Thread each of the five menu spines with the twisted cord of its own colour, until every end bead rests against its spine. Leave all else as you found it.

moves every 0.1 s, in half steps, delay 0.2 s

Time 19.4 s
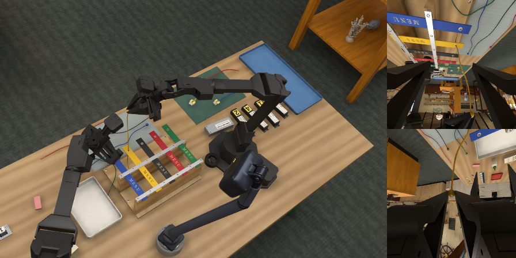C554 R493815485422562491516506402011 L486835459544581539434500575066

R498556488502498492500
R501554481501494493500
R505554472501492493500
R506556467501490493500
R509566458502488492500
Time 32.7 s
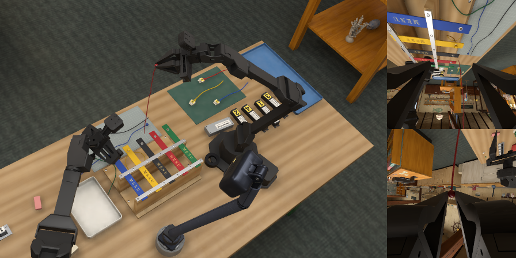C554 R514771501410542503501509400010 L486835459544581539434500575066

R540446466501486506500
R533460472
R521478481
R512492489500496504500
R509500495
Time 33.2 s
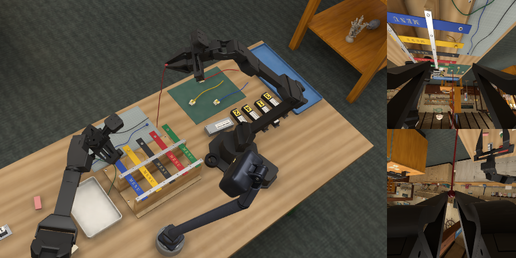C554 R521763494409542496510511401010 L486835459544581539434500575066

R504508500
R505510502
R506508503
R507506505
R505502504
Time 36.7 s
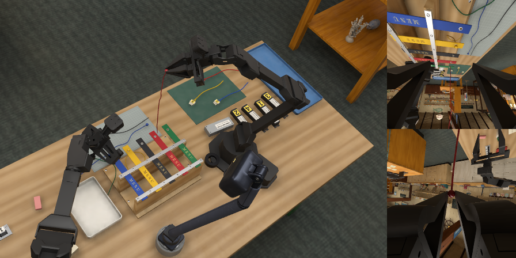C554 R521767493409542494511511401010 L486835459544581539434500575066

hold
hold
hold
hold
hold
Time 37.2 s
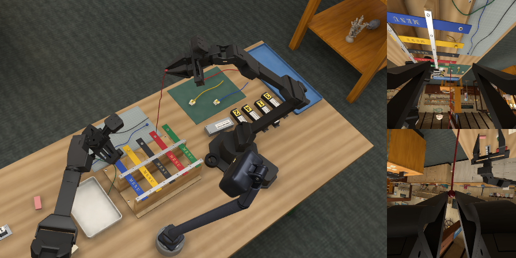C554 R521768493409542494511511401010 L486835459544581539434500575066

hold
hold
R506492503
R506498503
R506500503
R505498504
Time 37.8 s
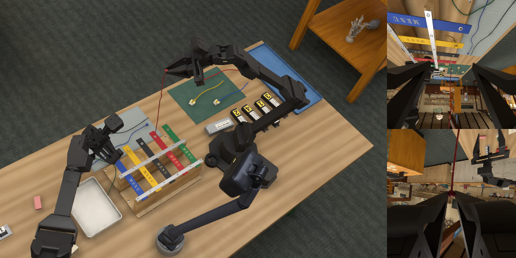C554 R521768493409542494511511401010 L486835459544581539434500575066

R505496504
hold
R506492503
hold
hold
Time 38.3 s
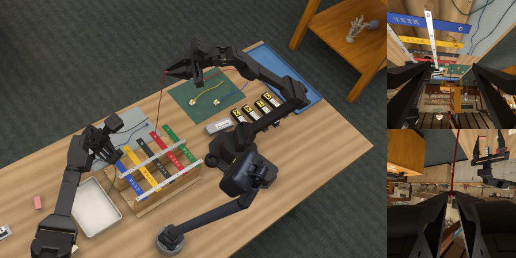C554 R521769493409542494511511401010 L486835459544581539434500575066

hold
R505498504
R506512506
R503540505501500502500
R501566506502500499500
R500590504503500496500
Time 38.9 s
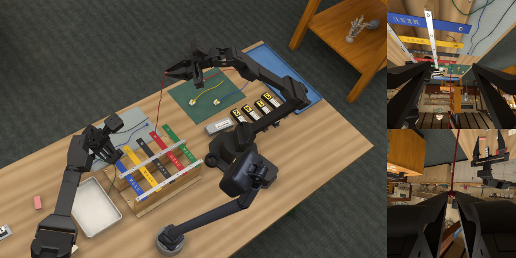C554 R521771493409542494511511401010 L486835459544581539434500575066

R500600504501500493500
R499594503502500492500
R499580503502502492500
R497560502501502493500
R496546500500500496500
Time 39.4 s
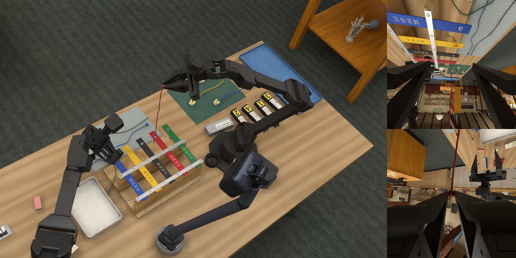C554 R520789493412547494512511401010 L486835459544581539434500575066

R496534497500498496500
R496530497500498496500
R497526499500500496500
R498526501501500497500
R498522501501500497500
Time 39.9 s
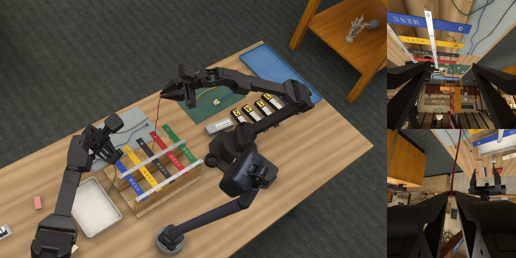C554 R520800493415552494513511401010 L486836459544581539434500575066

R497516499
hold
R497500499
R497496499
hold
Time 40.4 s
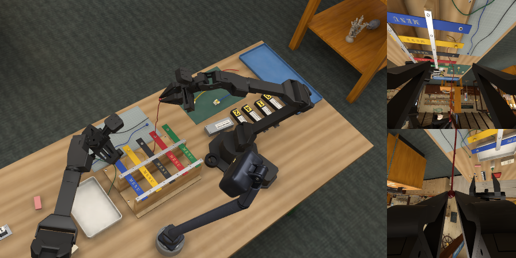C554 R519805493417555495513511401010 L486836459544581539434500575066

hold
R498500492500498500500
R497508483500496500500
R498518464501490497500
R497526446500484496500
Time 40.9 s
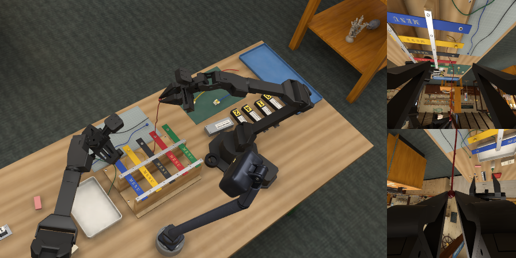C554 R519806493417555495513511402010 L486836459544581539434500575066

R498532439501480493500
R497540442501480493500
R499546457502486492500
R497554474502492492500
R496558489501496490500
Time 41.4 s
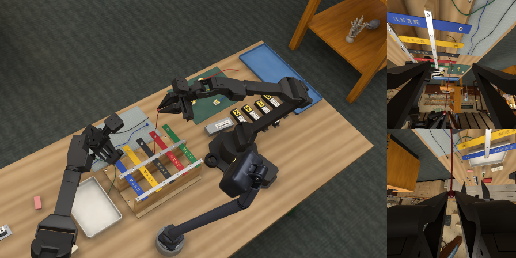C554 R519812485420559488523511403010 L486836459544581539434500575066

R495558498501500490500
R494556510501504490500
R495554519502506492500
R493558529502510492500
R494562533502512492500
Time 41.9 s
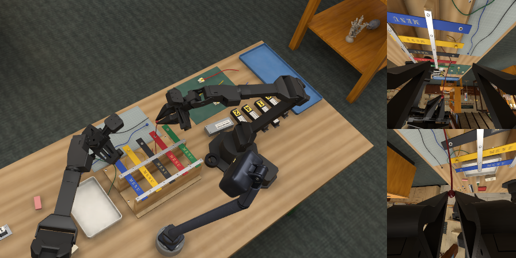C554 R519824482426566486527510404010 L486836459544581539434500575066

R492570539501514490500
R492578543500514491500
R492584543501514493500
R496584537500512496500
R499576523
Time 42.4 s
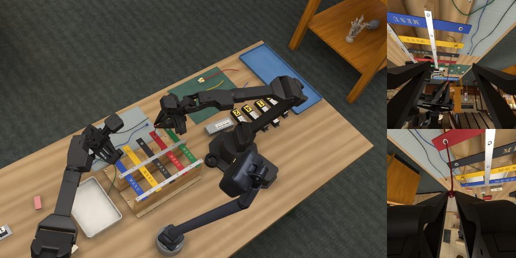C554 R518838488431572492521510403010 L486836459544581539434500575066

R501562511500504500500
R500544504
R499528503
R498514501498500501500
hold
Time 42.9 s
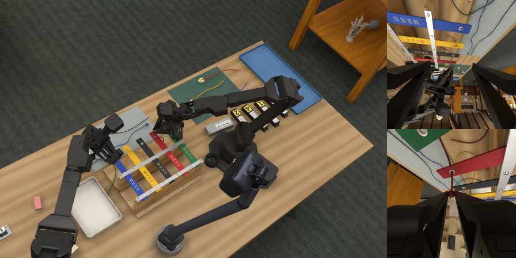C554 R518853492433574495517509402010 L486836459544581539434500575066

hold
hold
hold
hold
hold
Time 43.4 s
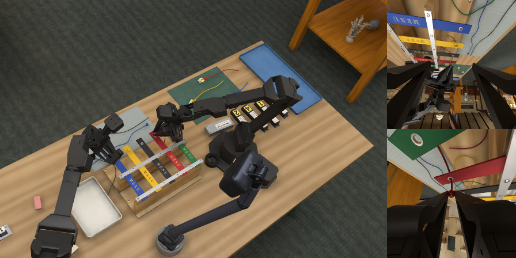C554 R519855492433574495517508402010 L486836459544581539434500575066

hold
hold
hold
hold
hold
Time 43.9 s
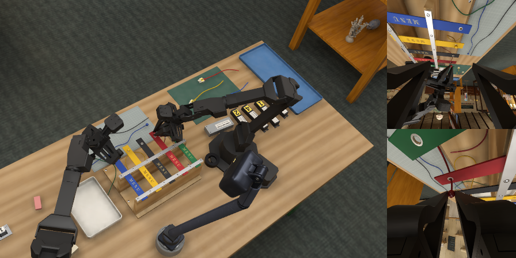C554 R519855492433574495517508402010 L486836459544581539434500575066

hold
hold
hold
hold
hold
